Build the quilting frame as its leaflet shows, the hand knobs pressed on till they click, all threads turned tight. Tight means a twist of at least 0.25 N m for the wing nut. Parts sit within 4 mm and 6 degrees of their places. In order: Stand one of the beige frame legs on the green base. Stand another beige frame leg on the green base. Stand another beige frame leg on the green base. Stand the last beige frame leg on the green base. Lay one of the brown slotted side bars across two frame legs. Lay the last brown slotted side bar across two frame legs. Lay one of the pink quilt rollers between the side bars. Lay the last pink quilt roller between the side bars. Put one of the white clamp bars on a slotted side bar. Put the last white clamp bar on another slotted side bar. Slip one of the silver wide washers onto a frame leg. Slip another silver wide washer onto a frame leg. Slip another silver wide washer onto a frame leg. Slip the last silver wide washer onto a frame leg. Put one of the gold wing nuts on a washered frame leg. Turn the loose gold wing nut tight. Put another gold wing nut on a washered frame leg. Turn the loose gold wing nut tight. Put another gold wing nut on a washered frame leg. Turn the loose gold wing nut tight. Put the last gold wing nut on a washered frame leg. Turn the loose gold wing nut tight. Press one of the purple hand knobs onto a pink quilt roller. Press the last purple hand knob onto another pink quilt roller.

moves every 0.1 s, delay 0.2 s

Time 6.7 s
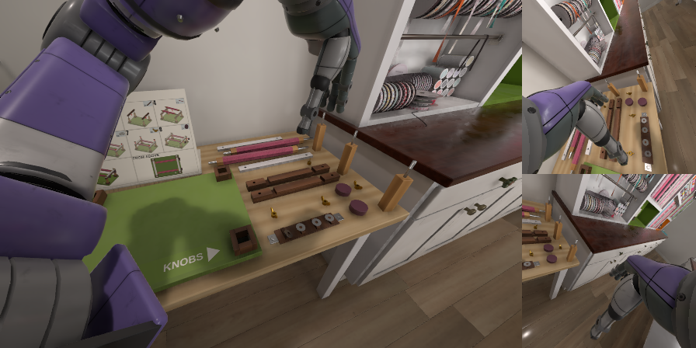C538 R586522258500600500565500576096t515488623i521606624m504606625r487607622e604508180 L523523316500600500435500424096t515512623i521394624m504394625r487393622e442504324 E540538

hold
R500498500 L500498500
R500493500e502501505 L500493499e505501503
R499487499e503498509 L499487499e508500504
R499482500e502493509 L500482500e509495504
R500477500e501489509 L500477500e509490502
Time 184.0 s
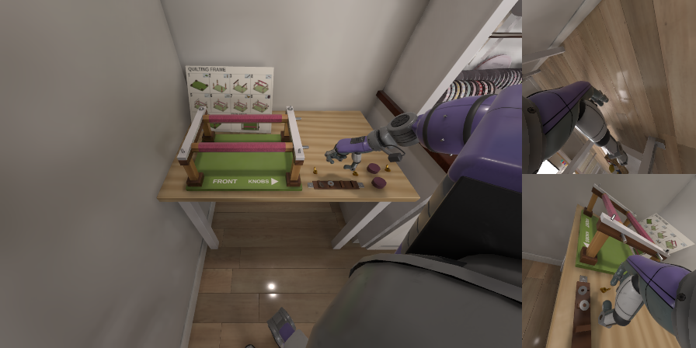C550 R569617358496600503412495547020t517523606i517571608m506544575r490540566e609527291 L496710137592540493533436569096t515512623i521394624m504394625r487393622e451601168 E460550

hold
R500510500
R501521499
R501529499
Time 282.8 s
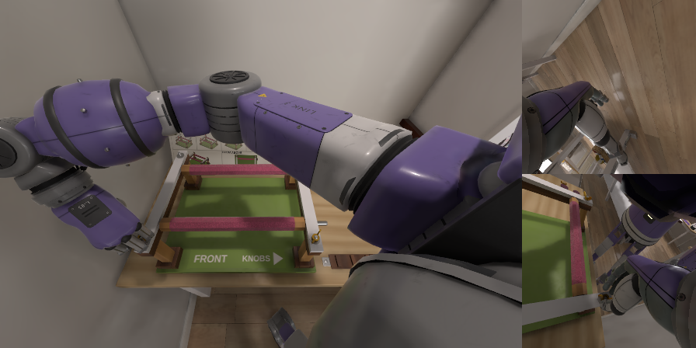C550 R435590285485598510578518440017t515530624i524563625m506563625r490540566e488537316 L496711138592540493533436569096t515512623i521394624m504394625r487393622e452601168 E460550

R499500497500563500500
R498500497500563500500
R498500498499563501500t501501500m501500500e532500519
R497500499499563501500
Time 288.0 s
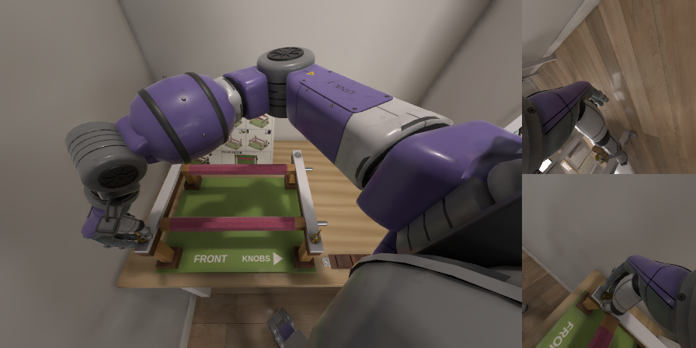C550 R434592283519598502402519491018t515530624i524563625m507564626r490540566e509533330 L496710137592540493533436569096t515512623i521394624m504394625r487393622e452601168 E460550

R499500503500563500500e470505484
R500500503500554500500
R500500501501532500500
R500500500t500502499
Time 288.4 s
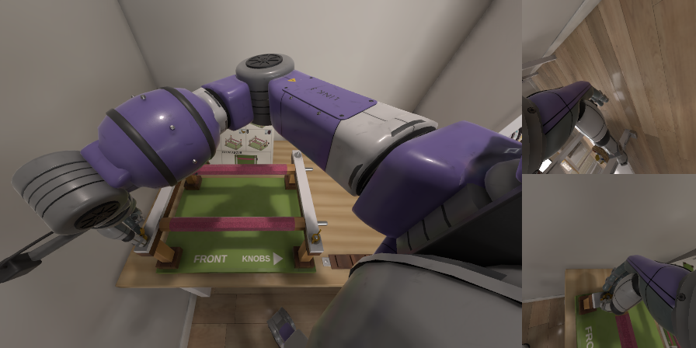C550 R433592284513598487429519568017t515530625i524563625m506563625r490540566e500534325 L496710137592540493533436569096t515512623i521394624m504394625r487393622e452601168 E460550

R500500500m500499499
hold
R500498500500491500500m501499499
R500494498500468500500
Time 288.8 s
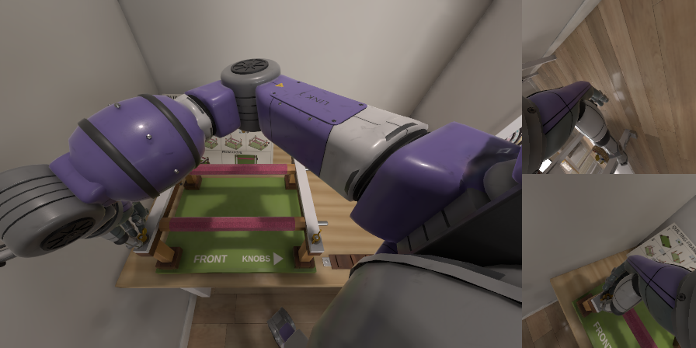C550 R433592284509598484451518585017t515530624i524563625m506563625r490540566e496535322 L496710137592540493533436569096t515512623i521394624m504394625r487393622e451601167 E460550

R501490497499448500500m500499500e527487516
R502488497499440500500m500501500e529486516
R502489498500437500500t500499501m500501501e528490514
R502494498500439500500e520498509
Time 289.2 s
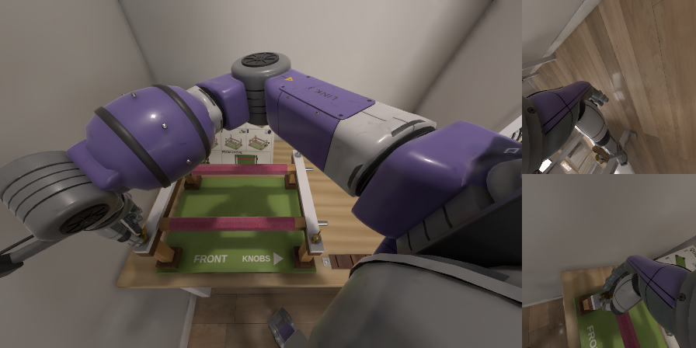C550 R433590283515598489422518560016t515532624i524563625m506562624r490540566e501532326 L496710137592540493533436569096t515512623i521394624m504394625r487393622e451601168 E460550

R501497498499440501500t500499500e514502506
R502500499499442500500
R502500499499442500500
R502500500499442500500
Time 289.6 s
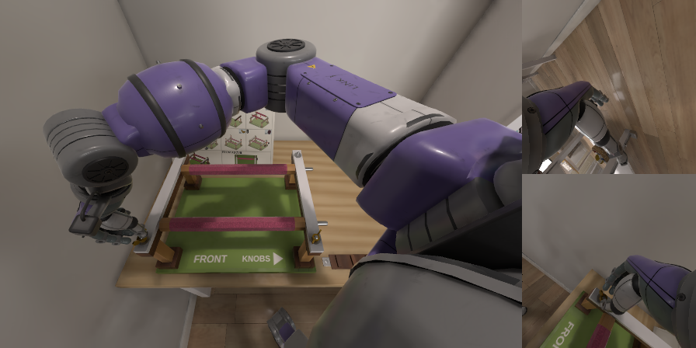C550 R434587283518598506407519469017t515531624i524563625m506563625r490540566e510531330 L496710137592539493533436569096t515512623i521394624m504394625r487393622e451601167 E460550

R503500500499441500500
R503500501499439500500
R502500501499439500500e473504485
R501500502500438500500
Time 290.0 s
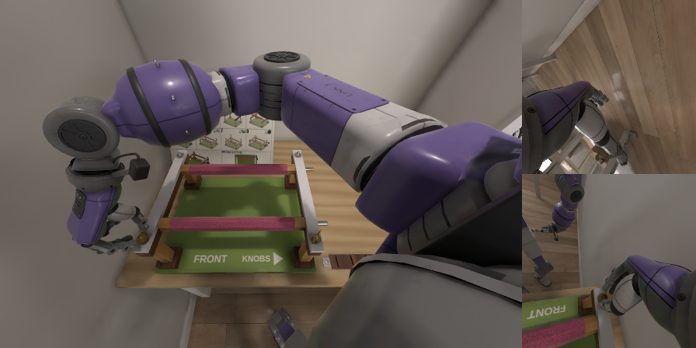C550 R435587283508598517460518410017t515531624i524563625m506563625r490540566e504535327 L496710137592540492533436569096t515512623i521394624m504394625r487393622e451601167 E460550

R501500503501438500500
R501502503501438500500e470497479
R500504503500440500500
R500510502501460500500
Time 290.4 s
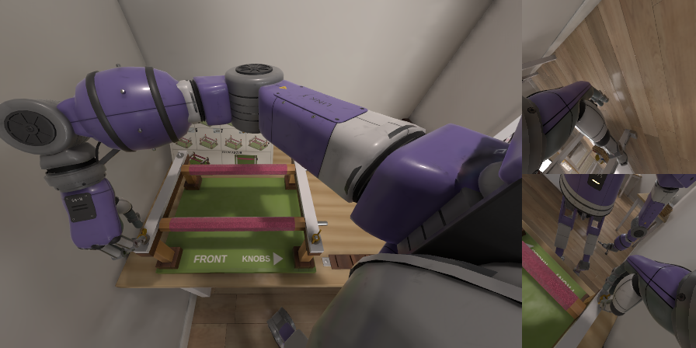C550 R435587284492598516544518412017t515531624i524563625m506563625r490540566e492536319 L496710137592540493533436569096t515512623i521394624m504394625r487393622e452601168 E460550

R500516501501486500500
R500512500501519500500e507506505
R500506499501545500500e518505514
R500501498501560500500e526503520
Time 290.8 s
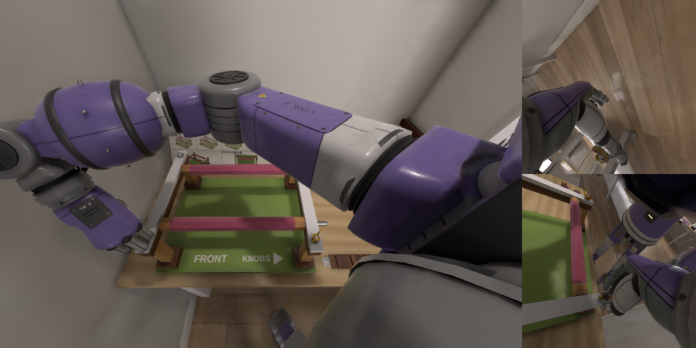C550 R435591285485598510578518440017t515531624i524563625m506563625r490540566e488537316 L496710137592540493533436569096t515512623i521394624m504394625r487393622e452601168 E460550

R499500497500564500500
R498499498500562500500
R498500498499562500500e531497518
R497500499499562501500
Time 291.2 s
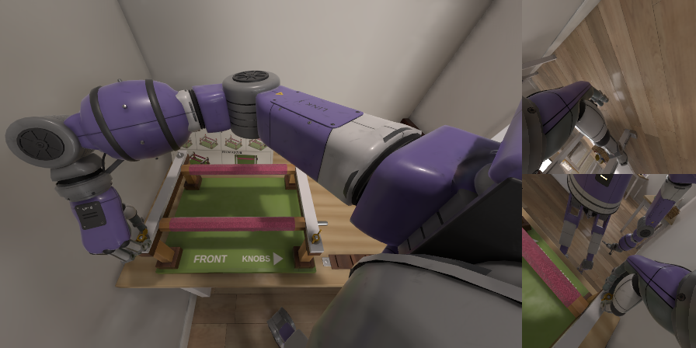C550 R435592284499598519507519402018t514530624i524563625m507564626r490540566e500539324 L496710137592539493533436569096t515512623i521394624m504394625r487393622e451601168 E460550

R497499499500561501500t501501500
R497499500500559501500
R497500500500558501500m499498499
R497500501499557500500t501502500
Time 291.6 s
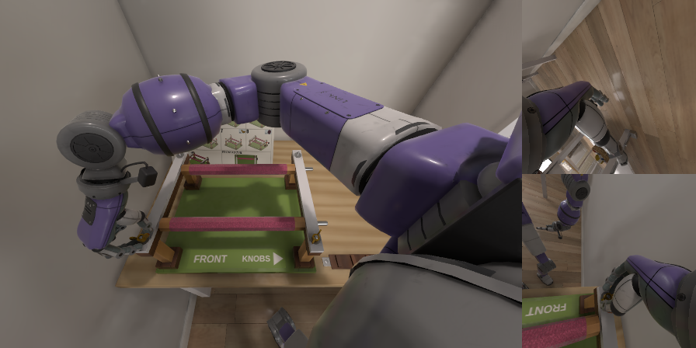C550 R434592283514598513430519432018t514530624i524563625m507564626r490540566e509535329 L496710137592540493533436569096t515512623i521394624m504394625r487393622e451601168 E460550

R497500501499558500500
R497500502500561500500
R498500503500561500500
R498500503500562501500t501501500m500498499
